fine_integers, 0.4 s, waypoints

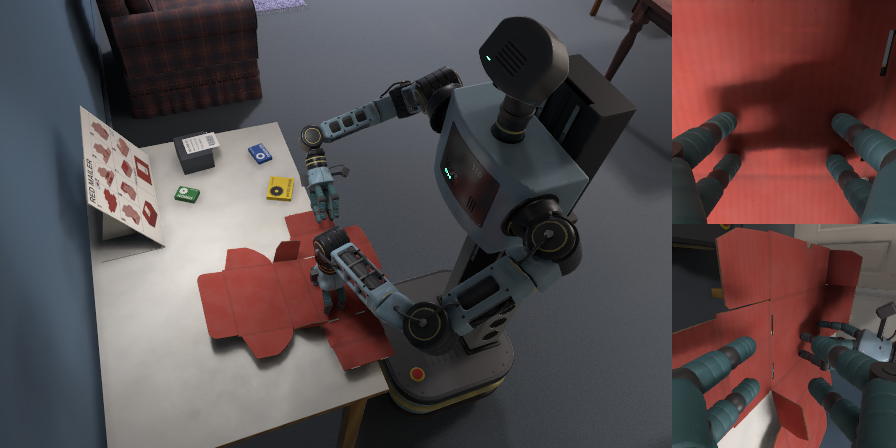R 338 -232 706, 5 85 -53, -3 53 85, 40, tips 19 -28 131, 19 28 131, -19 28 131, -19 -28 131. L 406 -23 654, 0 0 -100, 1 100 0, 70, tips 18 43 131, 19 -43 131, -19 -43 131, -19 43 131. Base. Camera 679 622 1839, -25 -57 -79, -94 34 5
33775,-23238,70642,40,26933,14950,3990,1878,-2815,13129,1857,2795,13121,-1857,2755,13100,-1857,-2799,13125,40575,-2278,65420,122,31400,0,6987,1850,4319,13098,1857,-4289,13095,-1857,-4288,13099,-1857,4270,13097,0,0,0

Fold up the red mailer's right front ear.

25722,-23253,65491,140,27141,15674,3973,1882,-2746,13157,1857,2827,13126,-1857,2761,13137,-1857,-2853,13121,40511,-2223,64706,139,31400,57,7411,1841,4383,13144,1857,-4645,13114,-1857,-4559,13125,-1857,4571,13097,3,0,-1
